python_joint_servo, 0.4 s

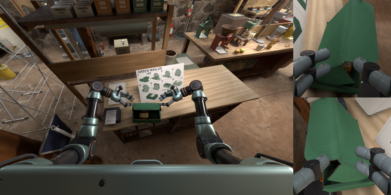R joints 21 9 85 65 -102 24, 517 -105 1052, -4 81 -58, 98 -9 -18, 34, tips 0 -26 145, 12 26 146, -12 26 147. L joints 20 9 87 65 -101 25, 514 105 1051, -2 -81 -58, -98 -10 18, 31, tips 0 24 145, 12 -24 146, -12 -24 146. Torso joints 865. Base. Head 0 53. Camera 129 0 1618, 60 0 -80, 0 -100 0
right.servo_j([0.364, 0.154, 1.491, 1.131, -1.778, 0.423])
right.gripper.move(0.034)
right.move_thumb(0.000, -0.026, 0.145)
right.move_index(0.012, 0.026, 0.146)
right.move_middle(-0.012, 0.026, 0.147)
left.servo_j([0.345, 0.156, 1.518, 1.130, -1.767, 0.445])
left.gripper.move(0.031)
left.move_thumb(0.000, 0.024, 0.145)
left.move_index(0.012, -0.024, 0.146)
left.move_middle(-0.012, -0.024, 0.146)
torso.move(0.865)
base.move(0.000, 0.000, 0.000)
head.move(0.000, 0.926)

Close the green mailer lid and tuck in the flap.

right.servo_j([0.396, 0.182, 1.402, 1.126, -1.808, 0.035])
right.gripper.move(0.028)
right.move_thumb(0.000, -0.024, 0.145)
right.move_index(0.012, 0.024, 0.146)
right.move_middle(-0.012, 0.024, 0.146)
left.servo_j([0.373, 0.187, 1.433, 1.128, -1.793, 0.059])
left.move_thumb(0.000, 0.024, 0.146)
left.move_index(0.012, -0.024, 0.147)
left.move_middle(-0.012, -0.023, 0.147)
